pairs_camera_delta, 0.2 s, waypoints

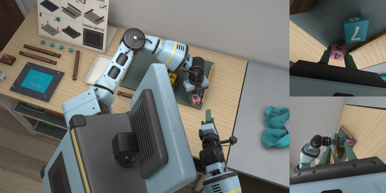R 279 85 1208, 14 -66 74, 39 72 57, 42. L 252 9 1414, 9 67 74, 96 -26 11, 39. Base. Camera 1295, -2 -47 -88

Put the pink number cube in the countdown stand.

R: position x=+0 y=+0 z=+0 rotation rx=-0.3 ry=+0.4 rz=-0.3 | L: position x=-1 y=-6 z=-10 rotation rx=-0.4 ry=-0.5 rz=-0.2 grip=-39 | base forward=+0 left=+0 turn_left=+0.0
